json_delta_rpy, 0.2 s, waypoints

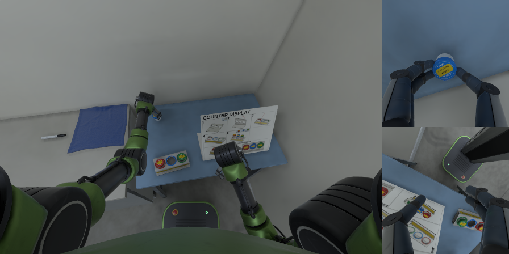R 308 -168 189, -13 2 -99, -69 71 11, 78, tips 0 -48 146, 12 47 147, -12 47 147. L 694 236 74, 12 -24 -96, 57 81 -13, 38, tips 0 27 145, 12 -29 147, -12 -27 146. Base. Camera 101 0 910, 51 0 -86, 0 -100 0

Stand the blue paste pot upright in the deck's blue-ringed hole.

{"right": {"position": {"x": 0.3, "y": 0.0, "z": -0.1}, "thumb": {"thumb_x": 0.0, "thumb_y": 0.0, "thumb_z": -0.1}, "index": {"index_x": 0.0, "index_y": -0.3, "index_z": 0.0}, "middle": {"middle_x": 0.0, "middle_y": 0.3, "middle_z": 0.0}}, "left": {"position": {"x": -26.6, "y": -9.5, "z": 2.0}, "rotation": {"roll": -13.2, "pitch": -0.5, "yaw": 17.1}, "grip": 0.18, "thumb": {"thumb_x": 0.0, "thumb_y": -12.9, "thumb_z": -3.0}, "index": {"index_x": 0.0, "index_y": 11.7, "index_z": -2.8}, "middle": {"middle_x": 0.0, "middle_y": 9.7, "middle_z": -2.0}}}
